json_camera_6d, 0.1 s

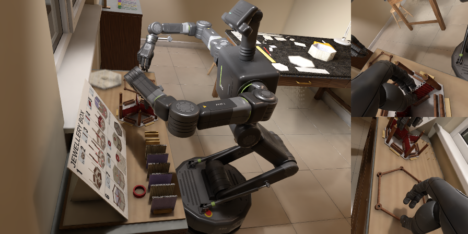R -164 -282 1463, -14 78 61, -34 54 -77, 21, tips 15 29 124, 24 65 125, 6 65 125, -10 41 66, -21 39 60. L -130 -53 1195, -14 78 61, -38 53 -76, 2, tips 15 -39 125, 24 -56 125, 6 -56 126, -10 -41 58, -21 -41 53. Base. Camera 775, 14 -78 -61
{"right": {"position": [-0.164, -0.282, 1.463], "rotation": [0.928, 0.318, -0.192, -0.343, 0.536, -0.771], "gripper": 0.021, "thumb": [0.015, 0.029, 0.124], "index": [0.024, 0.065, 0.125], "middle": [0.006, 0.065, 0.125], "ring": [-0.010, 0.041, 0.066], "little": [-0.021, 0.039, 0.060]}, "left": {"position": [-0.130, -0.053, 1.195], "rotation": [0.916, 0.334, -0.221, -0.377, 0.533, -0.757], "gripper": 0.002, "thumb": [0.015, -0.039, 0.125], "index": [0.024, -0.056, 0.125], "middle": [0.006, -0.056, 0.126], "ring": [-0.010, -0.041, 0.058], "little": [-0.021, -0.041, 0.053]}, "base": [0.000, 0.000, 0.000]}

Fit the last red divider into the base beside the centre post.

{"right": {"position": [-0.164, -0.282, 1.463], "rotation": [0.928, 0.318, -0.192, -0.343, 0.536, -0.771], "gripper": 0.021, "thumb": [0.015, 0.028, 0.124], "index": [0.024, 0.065, 0.125], "middle": [0.006, 0.065, 0.125], "ring": [-0.010, 0.041, 0.065], "little": [-0.021, 0.039, 0.060]}, "left": {"position": [-0.131, -0.051, 1.197], "rotation": [0.916, 0.335, -0.221, -0.378, 0.532, -0.758], "gripper": 0.000, "thumb": [0.015, -0.047, 0.123], "index": [0.023, -0.053, 0.124], "middle": [0.006, -0.051, 0.124], "ring": [-0.010, -0.042, 0.058], "little": [-0.021, -0.041, 0.053]}, "base": [0.000, 0.000, 0.000]}
